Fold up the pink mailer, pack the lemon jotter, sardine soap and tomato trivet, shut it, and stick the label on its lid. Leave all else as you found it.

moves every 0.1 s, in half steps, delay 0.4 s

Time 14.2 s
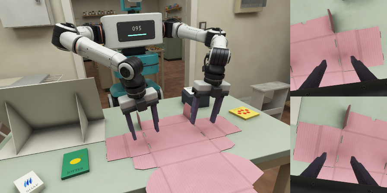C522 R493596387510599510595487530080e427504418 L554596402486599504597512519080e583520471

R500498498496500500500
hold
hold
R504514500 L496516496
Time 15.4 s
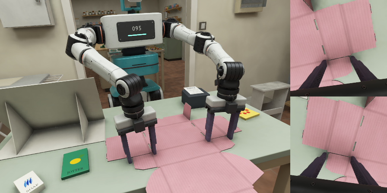C522 R490606371506600502594494534080e436513420 L564606390493600499599507514080e568523464

R506498499475502488500 L494498497472500499500
R506496501475502488500e462464496 L494496499472498499500
R508494501477502488500 L494494499474496501500
R510490499487512485500 L492492495483488508500
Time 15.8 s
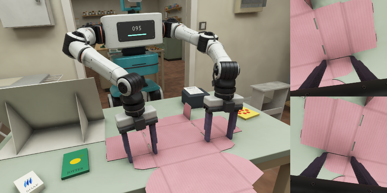C522 R490606371507600495594495534081e432511419 L563606389496600492599505514081e575523467

R510488497500520480500 L493488491492480517500
R509486495510516479500 L493484489498484522500
R508484499514508479500 L493484493502492524500
R512478503516500481500 L490482497506500523500
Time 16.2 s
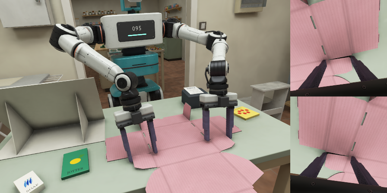C522 R490605371514596476594494533081e423504418 L563605389499596472599506515081e589523477

R518474506515492485500 L484476498508508519500
R522470506511492487500 L478468496504508518500
R527464507506496484500 L473464493498504518500
R533462509503498486500 L467466493497502514500
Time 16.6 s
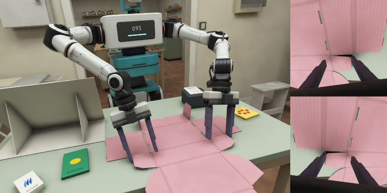C522 R491603370522595477596483522081e417504419 L563603388491595469595517525081e591524479

R529468509503500490477 L471470493499500508477
R523484508505498494500 L478484496503502506500
R515502508506498499460 L484500498506504505460
R522508506506498501460 L478506496504502502460
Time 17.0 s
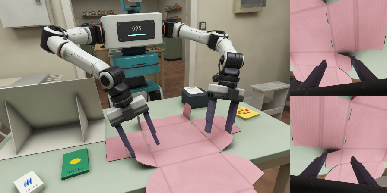C522 R494596371533593487593470523081e414505419 L560596387476593472592530523081e591523479

R535506509502500500462 L465506493502500500460
R545508512 L457510490
R547514511 L451514487
R543520510 L457522490
